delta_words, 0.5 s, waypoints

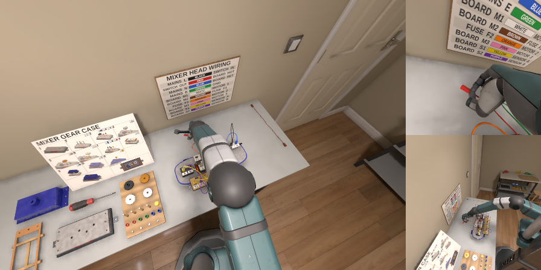R -74 762 467, -27 96 -9, 12 12 98, 0, tips 18 40 107, 19 52 109, 7 45 62. Base. Head 82 58. Camera 855, 0 85 53, 100 0 0

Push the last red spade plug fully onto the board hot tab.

R right 19 up 60 tipaway 10 ccw 11 tipright 7 open 1t502516489i503486490m500500501 B500500500
